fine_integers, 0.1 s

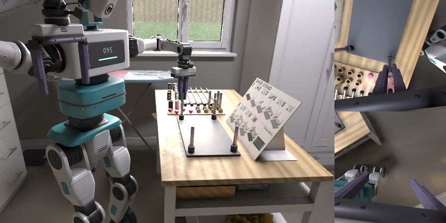R 260 -280 365, 0 0 -100, 0 -100 0, 128. L 270 411 144, 0 0 -100, -50 -87 0, 14. Base. Camera 874 -697 553, -50 79 -36, 84 54 2
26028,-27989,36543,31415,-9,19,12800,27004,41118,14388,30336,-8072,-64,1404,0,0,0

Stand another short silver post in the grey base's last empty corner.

26018,-27988,36544,31414,-10,17,12800,26983,41219,12988,30320,-8063,-14,0,-12,0,1
